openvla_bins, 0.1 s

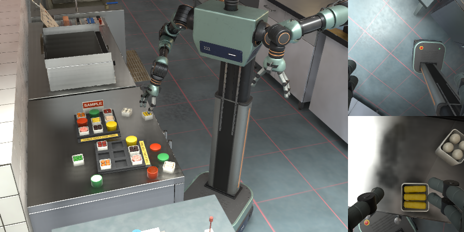R -154 -45 2165, -35 87 36, -48 -49 73, 59, tips 0 -39 146, 12 37 147, -12 37 147. L 400 -114 1622, -2 84 55, -84 -30 44, 126, tips 0 75 145, 12 -74 147, -12 -74 147. Base. Camera 1226, 2 -84 -55

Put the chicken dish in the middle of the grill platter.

130 127 132 126 130 129 121 128 128 128 128 128 128 128 128 128 128 128 128 128 128 128 255 128 128 128 128 128 128 128 128 128 128 128 128
